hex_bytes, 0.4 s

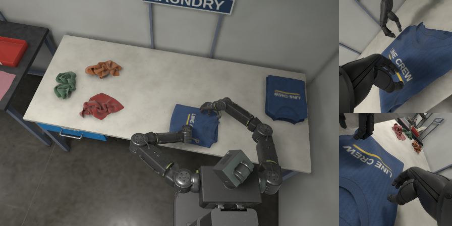R 280 1589 807, -1 100 0, -93 0 36, 24, tips 12 21 105, 18 58 106, 3 58 105, -11 58 102, -23 60 92. L 154 1587 651, -3 100 -2, -23 -3 -97, 27, tips 13 -21 104, 18 -59 105, 4 -61 105, -10 -59 103, -23 -61 92. Base. Camera 2467, 2 89 45, 100 -2 0

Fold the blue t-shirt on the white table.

7E185692F8187F87DCB3580080080080080080080080080080080080080080080076A7BD93281283772AC948037807EF8008417F08008267FD800800800800800800800800800
